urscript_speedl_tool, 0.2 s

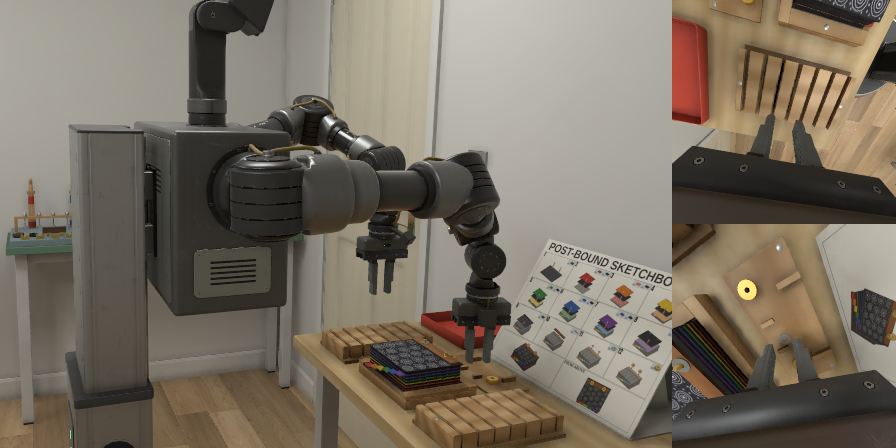R 311 505 1366, 0 100 0, 99 0 15, 26. L 116 416 1549, 0 100 0, -92 0 -40, 26. Base. Camera 544, 1 17 99, 100 -3 0

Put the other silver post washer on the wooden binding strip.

speedl(in_tool([0.001, 0.007, 0.079, 0.00, 0.00, 0.00]), a=5) # right
rq_move(195) # right
speedl(in_tool([0.000, 0.000, 0.000, 0.00, 0.00, 0.00]), a=5) # left
rq_move(195) # left
set_base([0.000, 0.000, 0.00])
